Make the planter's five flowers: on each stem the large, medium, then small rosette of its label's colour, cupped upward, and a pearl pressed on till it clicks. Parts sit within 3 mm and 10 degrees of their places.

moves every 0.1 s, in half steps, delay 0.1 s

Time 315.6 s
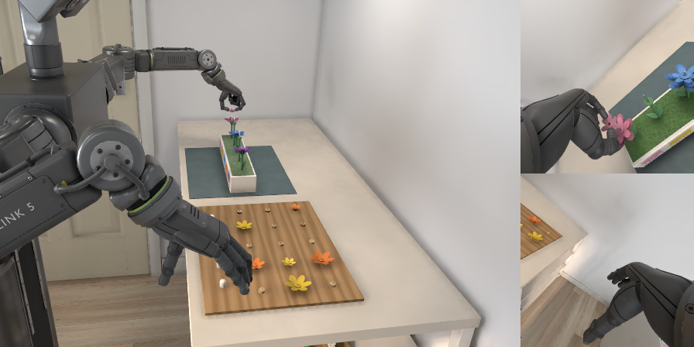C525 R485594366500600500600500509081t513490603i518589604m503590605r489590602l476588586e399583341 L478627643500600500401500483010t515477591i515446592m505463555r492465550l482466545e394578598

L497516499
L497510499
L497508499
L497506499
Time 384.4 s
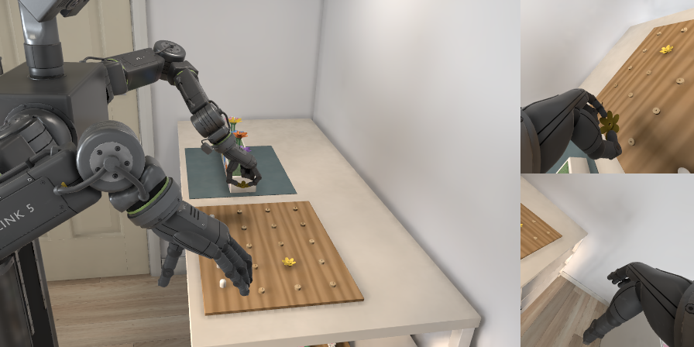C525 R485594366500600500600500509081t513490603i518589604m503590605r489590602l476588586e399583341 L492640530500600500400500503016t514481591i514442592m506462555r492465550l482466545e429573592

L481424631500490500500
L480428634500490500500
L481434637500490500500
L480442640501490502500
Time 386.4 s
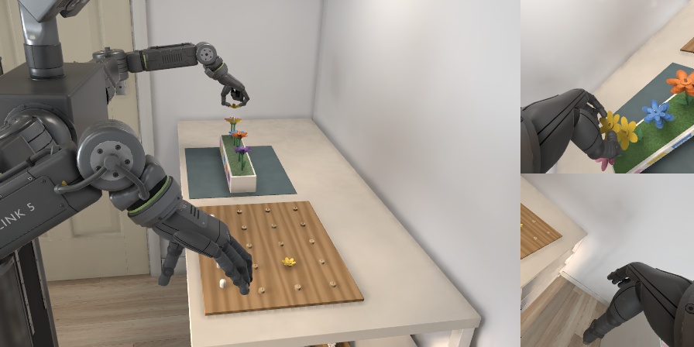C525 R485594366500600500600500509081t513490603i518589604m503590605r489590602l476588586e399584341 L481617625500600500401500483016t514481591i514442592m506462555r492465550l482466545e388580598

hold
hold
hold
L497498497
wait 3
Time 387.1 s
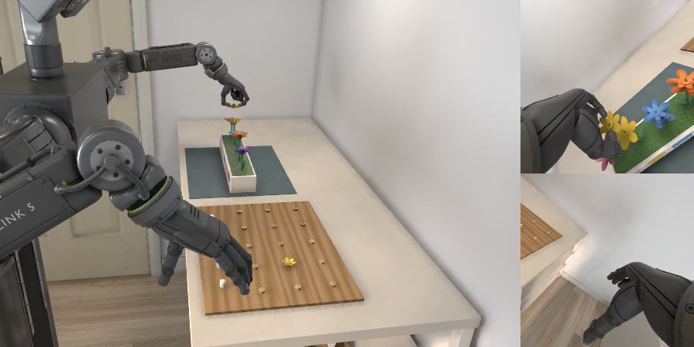C525 R485594366500600500600500509081t513490603i518589604m503590605r489590602l476588586e399584341 L481617625500600500401500483016t514481591i514442592m506462555r492465550l482466545e388580598

hold
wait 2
L497510499500498500500
L497522499
L497532499500496500500
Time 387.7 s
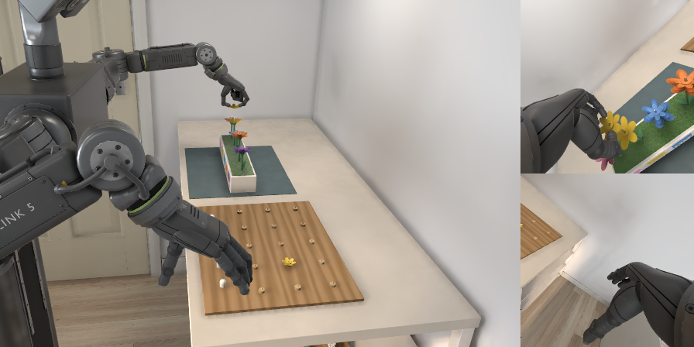C525 R485594366500600500600500509081t513490603i518589604m503590605r489590602l476588586e399584341 L481618625500600500402500482016t514481591i514442592m506462555r492465550l482466545e388580598

L497536499
L499532498
L499524498
L497518499
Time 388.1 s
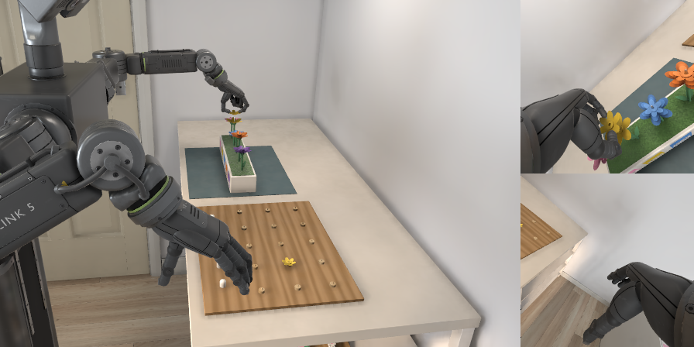C525 R485594366500600500600500509081t513490603i518589604m503590605r489590602l476588586e399584341 L481623625500600500402500481016t514481591i514442592m506462555r492465550l482466545e388581598

L497510499
L498508501
hold
L498506501e502506499
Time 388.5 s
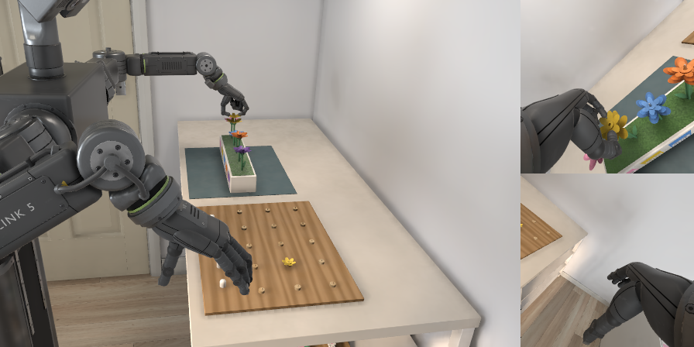C525 R485594366500600500600500509081t513490603i518589604m503590605r489590602l476588586e399584341 L481626625500600500402500481016t514481591i514442592m506462555r492465550l482466545e387581598

L497506499e500506500
L497504499e500504500
Le502506499
hold
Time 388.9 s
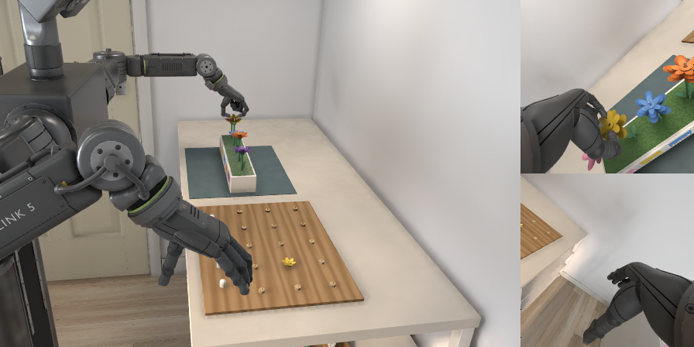C525 R485594366500600500600500509081t513490603i518589604m503590605r489590602l476588586e399584341 L481627625500600500402500481016t514481591i514442592m506462555r492465550l482466545e388581598

hold
R497500499
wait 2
L497504499
L497508499
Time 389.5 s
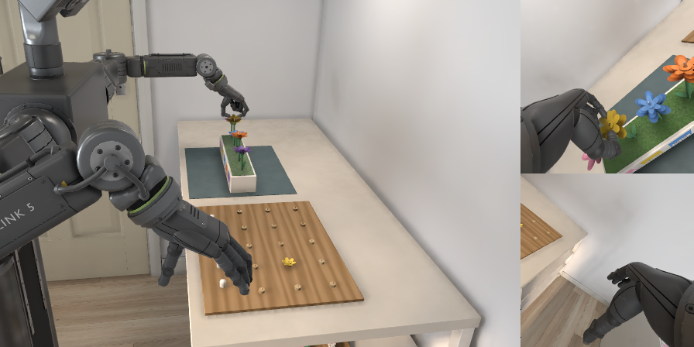C525 R485594366500600500600500509081t513490603i518589604m503590605r489590602l476588586e399583341 L481627625500600500402500481016t514481591i514442592m506462555r492465550l482466545e388582598

L497510499
L497510499
L497508499
hold
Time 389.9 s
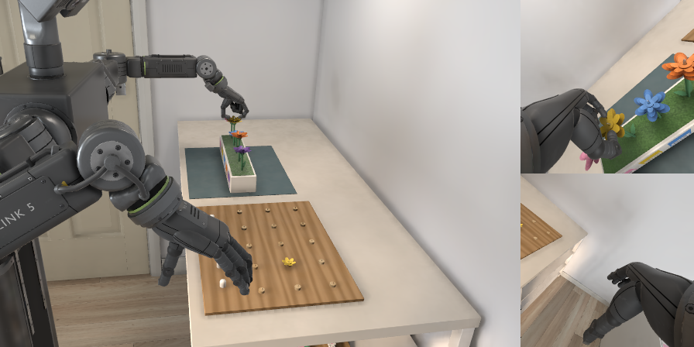C525 R485594366500600500600500509081t513490603i518589604m503590605r489590602l476588586e399583341 L481628625500600500402500481016t514481591i514442592m506462555r492465550l482466545e388582598

hold
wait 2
Lm500501501l500500501
Lt499501500i500500499m500501503r500500502
L499496498t499505500i499494499m500500505r500501504l501502503
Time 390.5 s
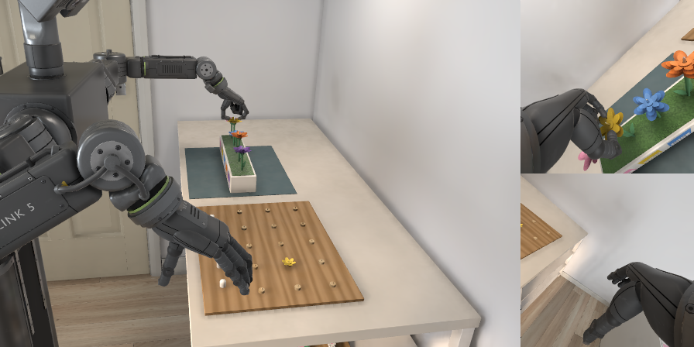C525 R485594366500600500600500509081t513490603i518589604m503590605r489590602l476588586e399583341 L481629625500600500402500481016t514481591i514442592m506463556r492465550l482466545e388582598

Lt499506500i499493499m500500505r500500503l500501504
Li499493500m500500504r500500503l500500503
L498498501i500497500l500500502
Li500499500
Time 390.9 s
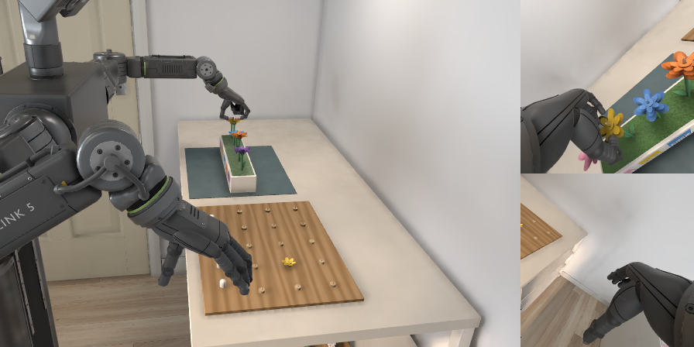C525 R485594366500600500600500509081t513490603i518589604m503590605r489590602l476588586e399583341 L481629625500600500402500481025t513487591i513435592m506463562r492465554l482467549e388582598

Lr500501501
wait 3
L497496499
L497494499
L499490498
L500480494
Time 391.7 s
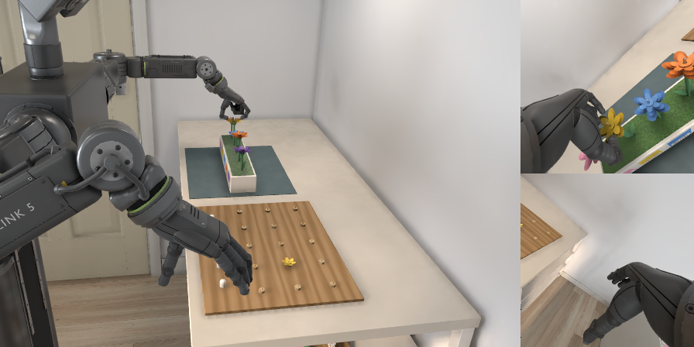C525 R485594366500600500600500509081t513490603i518589604m503590605r489590602l476588586e399583341 L481628625500600500402500481025t513487591i513434592m506463562r492466555l482468550e388582598

L503466484
L507454466
L512450443
L521454417500498500500
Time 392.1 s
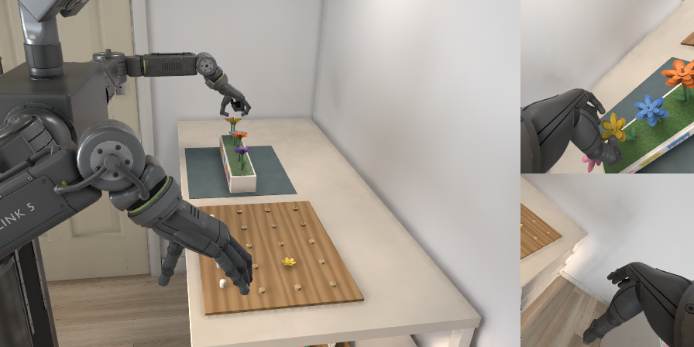C525 R485594366500600500600500509081t513490603i518589604m503590605r489590602l476588586e399583341 L481624623500600500402500481025t513487591i513434592m506463562r492466555l482468550e387582598

L527466394
L532478375500498500500
L535490366500498500500
L535498361498496501500
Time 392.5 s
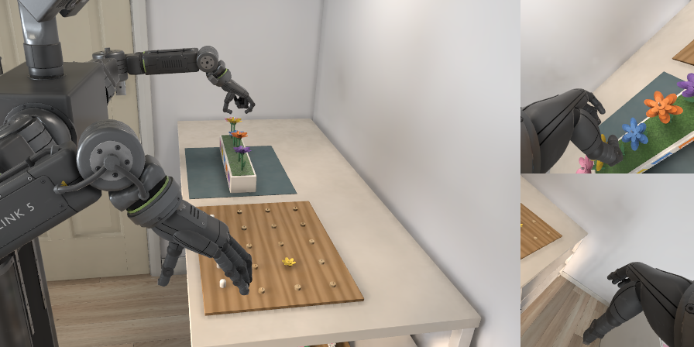C525 R485594366500600500600500509081t513490603i518589604m503590605r489590602l476588586e399583341 L485618608500600501402500480025t513487591i513434592m506463562r492466555l482468550e388581598

L535504359
L535510359498496501500
L535514359
L535520361499496498500
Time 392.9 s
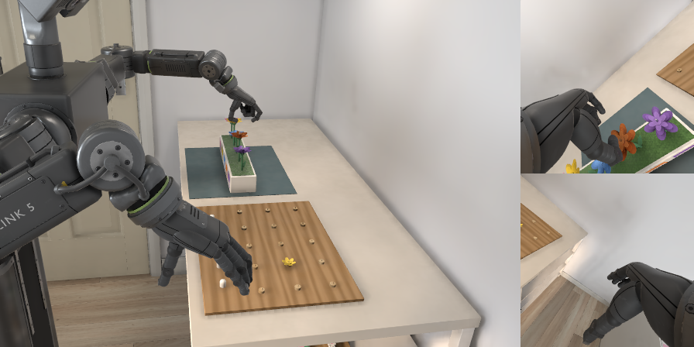C525 R485594366500600500600500509081t513490603i518589604m503590605r489590602l476588586e399583341 L491618586499600501402500478025t513487591i513434592m506463562r492466555l482468550e395577598

L535526361499496498500e596466491
L534530364497494499500e605464486
L534534364e618462475
L532536365498496501500e627466463
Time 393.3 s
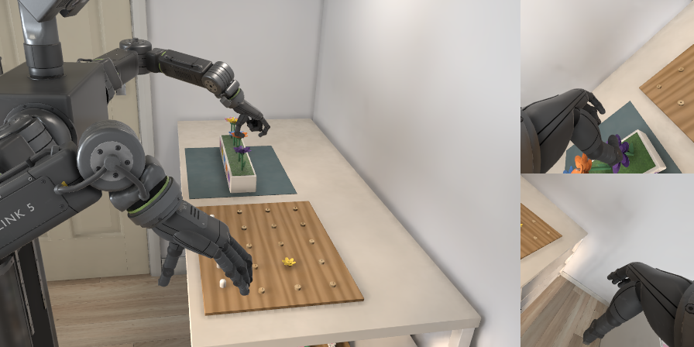C525 R485594366500600500600500509081t513490603i518589604m503590605r489590602l476588586e399583341 L497622564500600501403500475025t513487591i513434592m506463562r492466555l482468550e410572598

L533540366500496500500e632474453
L533540366500496500500e634482442
L535542366499496498500e633492432
L534540364497496499500e632498417
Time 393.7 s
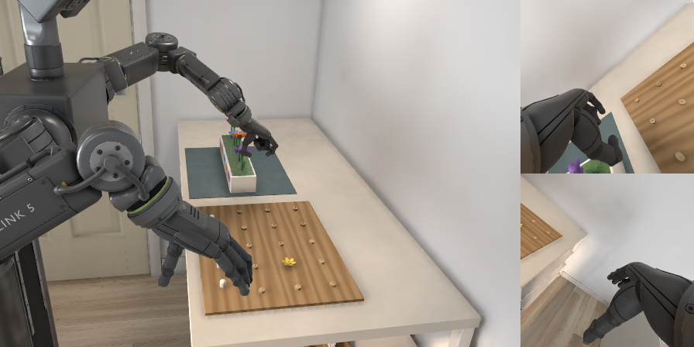C525 R485594366500600500600500509081t513490603i518589604m503590605r489590602l476588586e399584341 L503629542499600501404499473025t513487591i513434592m506463562r492466555l482468550e430567591

L535542366497496499500e627506406
L532542365497496499500e619500396
L533540366499496498500e611500384
L533540366499496498500e603492372
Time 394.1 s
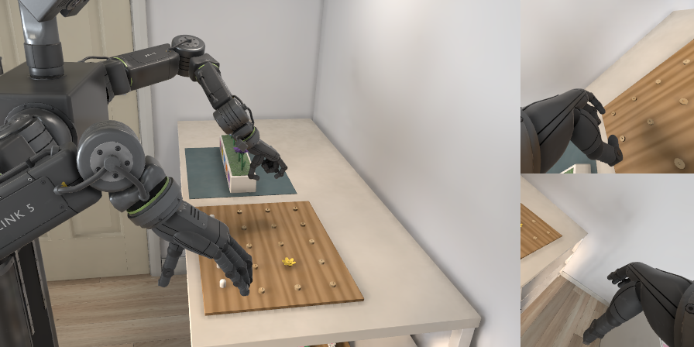C525 R485594366500600500600500509081t513490603i518589604m503590605r489590602l476588586e399583341 L508636521499600500404499471025t513487591i513434592m506463562r492466555l482468550e451567577

L533540366499496498500e592496361
L534540368499496498500e578506364
L534540368500496500500e566512359
L531540373e553514362
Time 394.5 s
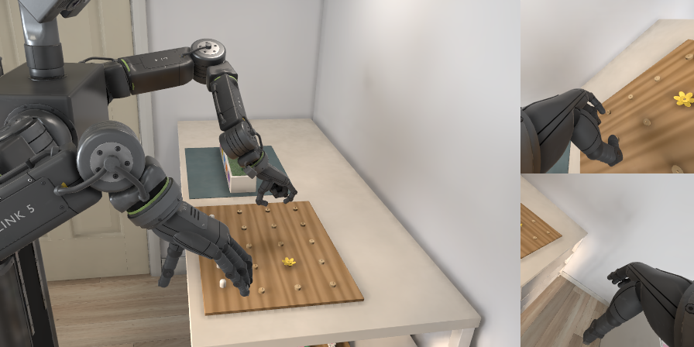C525 R485594366500600500600500509081t513490603i518589604m503590605r489590602l476588586e399584341 L514642499500600501405500468025t513487591i513434592m506463562r492466555l482468550e466566556

L529540380e541526370
L524540397e528534389
L521538417e517540414
L514532442e510536437
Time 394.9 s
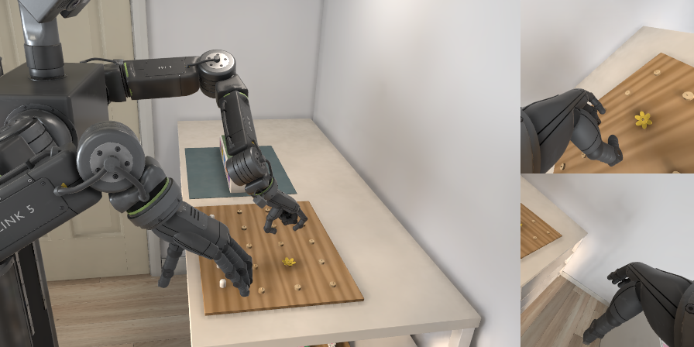C525 R485594366500600500600500509081t513490603i518589604m503590605r489590602l476588586e399584341 L519649479499600501406499467025t513487591i513434592m506463562r492466555l482468550e474570535

L509524465e506526456
L504514482
hold
hold
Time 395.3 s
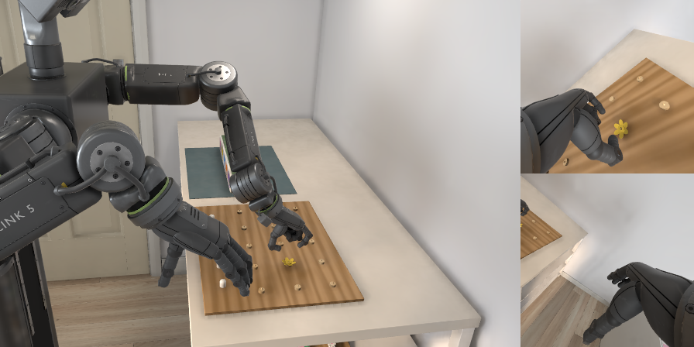C525 R485594366500600500600500509081t513490603i518589604m503590605r489590602l476588586e399583341 L521654471499600501406499467025t513487591i513434592m506463562r492466555l482468550e475574526

L498500501499498498500
hold
hold
hold
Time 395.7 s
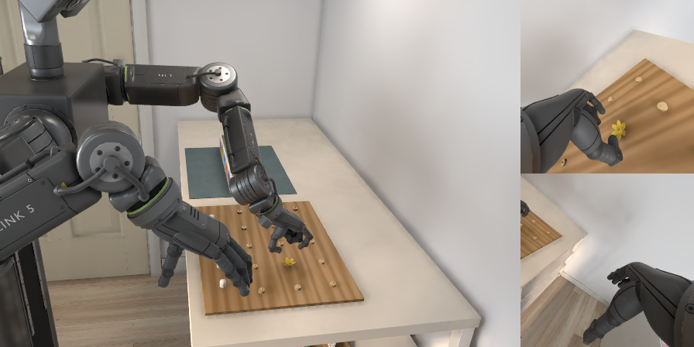C525 R485594366500600500600500509081t513490603i518589604m503590605r489590602l476588586e399584341 L521654471500600500406500466025t513487591i513434592m506463562r492466555l482468550e475574526

hold
hold
L497498505
hold
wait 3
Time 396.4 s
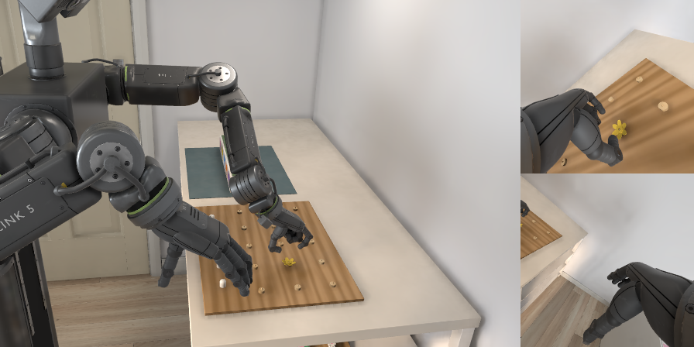C525 R485594366500600500600500509081t513490603i518589604m503590605r489590602l476588586e399584341 L521654471500600500406500466025t513487591i513434592m506463562r492466555l482468550e475574526

L497512503t500497500i500502500
L497524505i500503499m500500499r500500499
L497538505t500499500i500502500m499500500r500500501
L499542504i500501500r500500501
L499538503t500498499i500503499m500500499r500500499l500499499
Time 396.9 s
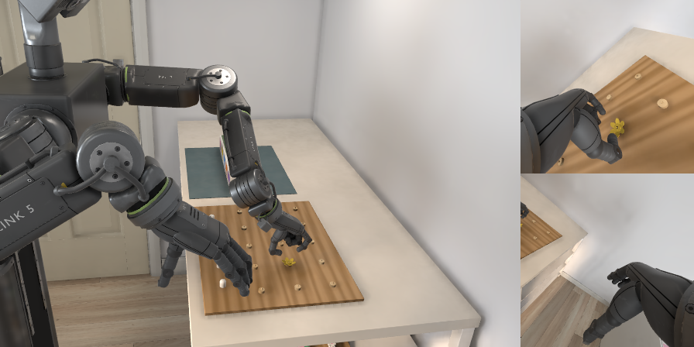C525 R485594366500600500600500509081t513490603i518589604m503590605r489590602l476588586e399584341 L521657471500600500406500466022t513485591i514437591m505463562r492466555l482468550e475576526

L499530503t500498500i500502500m500500501r500499500l500499500
Lt500499500i500502500m501500500r500500499
Lt501500500i500500501m500500501r500500501
hold
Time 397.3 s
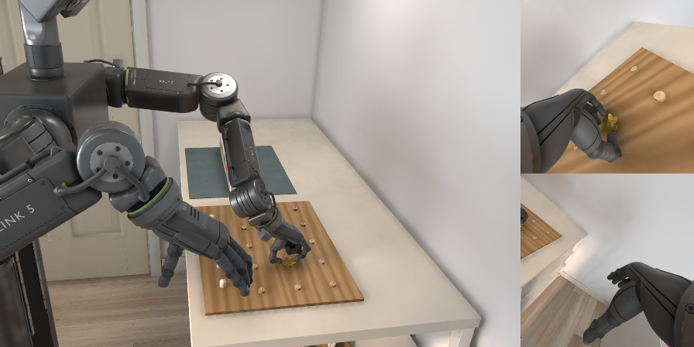C525 R485594366500600500600500509081t513490603i518589604m503590605r489590602l476588586e399584341 L521663471500600501406500466020t513483590i514439591m505463562r492466555l482467550e475580525

hold
Lt500498500i500503500
Lt500495500i500505500
L498500501i500505500
Li501505500
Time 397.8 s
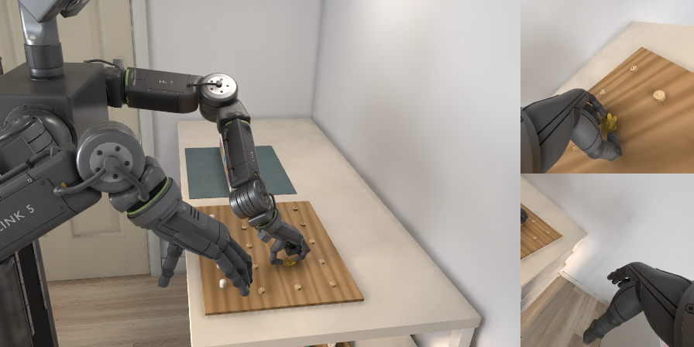C525 R485594366500600500600500509081t513490603i518589604m503590605r489590602l476588586e399584341 L521663471500600500406500466016t514481590i514441592m505463563r492466556l482467550e475581525

Lt501498500i501504500
L498498501t500498500
Lt500501500i500502499m500500499r500500499
Lt500499499i500503498m500500497r500500498l501500498
Lr500500497
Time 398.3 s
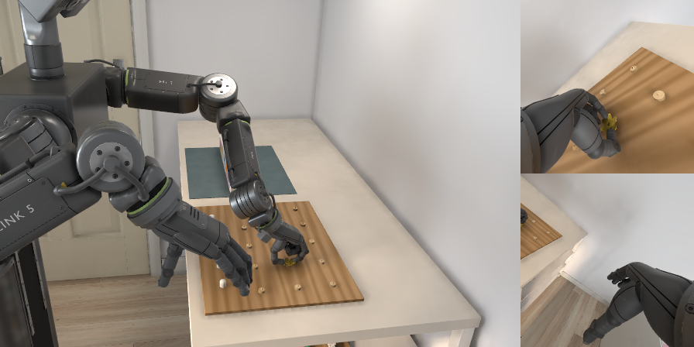C525 R485594366500600500600500509081t513490603i518589604m503590605r489590602l476588586e399584341 L522663471500600500406500466011t514478591i515445592m505463562r492466556l482467550e475581525

L496496501t500497499i500504499m500500497
L496492501m500500497r500500498l500500498
L496488501r500500498
L497482503t500498499i501505498m500500498r500500498l500500498
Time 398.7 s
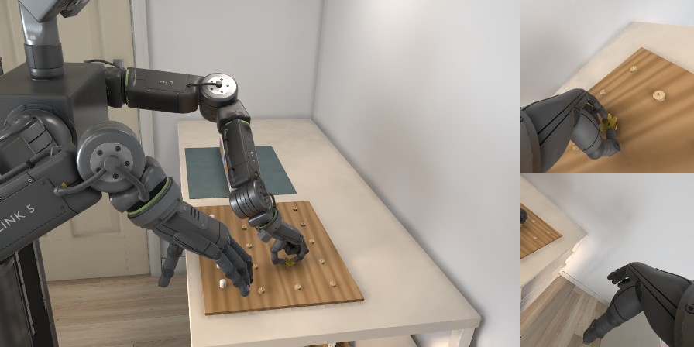C525 R485594366500600500600500509081t513490603i518589604m503590605r489590602l476588586e399584341 L521663471500600500406500466010t514477590i515446592m505463558r492466553l482467547e475581525

L496470512t500498499r500499498l500499498
L493458523e500466525
L488446544e496452544
L482438565500502500500e490442565
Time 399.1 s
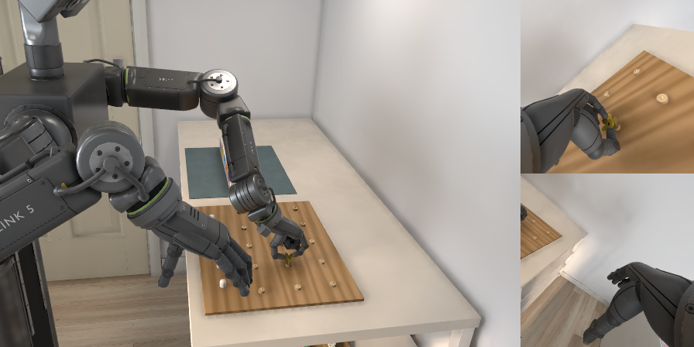C525 R485594366500600500600500509081t513490603i518589604m503590605r489590602l476588586e399584341 L521659472500600500406500466010t514477591i515446592m505463557r492466550l482466545e475578527

L474438591e481442589
L468440610e471444607
L464444624501502502500e459448617
L463448633501504502500e447452624
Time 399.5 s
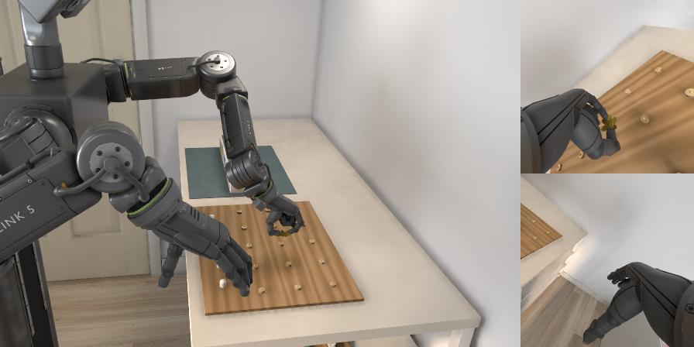C525 R485594366500600500600500509081t513490603i518589604m503590605r489590602l476588586e399584341 L518650485500600500405501467010t514477591i515446592m505463556r492465550l482466545e473569540

L461452636e435456626
L461454636500506500500e423462623
L459456636e412466621
L459456636500506500500e398482623
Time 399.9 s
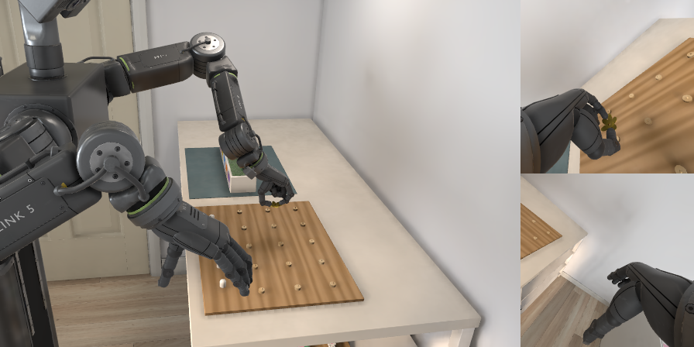C525 R485594366500600500600500509081t513490603i518589604m503590605r489590602l476588586e399584341 L513642505500600500405500469010t514477591i515446592m505463556r492465550l482466545e463561560

L459456636e389506620
L459454636501506502500e372528621
L461456636
L461454636501504502500
